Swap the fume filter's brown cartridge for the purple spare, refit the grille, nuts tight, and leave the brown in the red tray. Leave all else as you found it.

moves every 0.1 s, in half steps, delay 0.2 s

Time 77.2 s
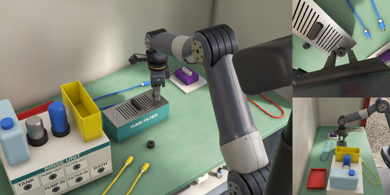C541 R506732527500600500503500600036e541634460

R502498498502610500500
R502498498500610500500
R500498498500608500500
R500498500500608500500
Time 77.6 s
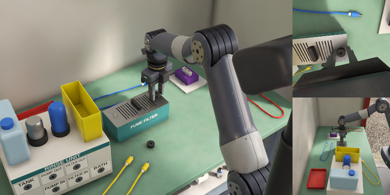C541 R507732526500600500576500565036e541634460

R502498500500608500500
R502500500500608498500
R502500498500608498500
R500498498500608500500
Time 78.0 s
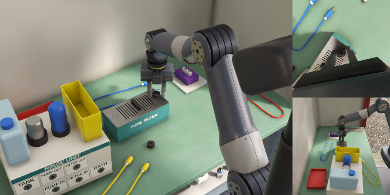C541 R507732527500600500599500489036e541634460

R502498498500608500500
R502498498500610500500
R500500498502608500500
R500498500502608500500
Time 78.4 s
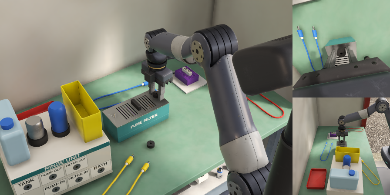C541 R507732527500600499560499420036e541635460

R502498500500610500500
R502498500500610500500
R500500498500608498500
R500498498500600498500
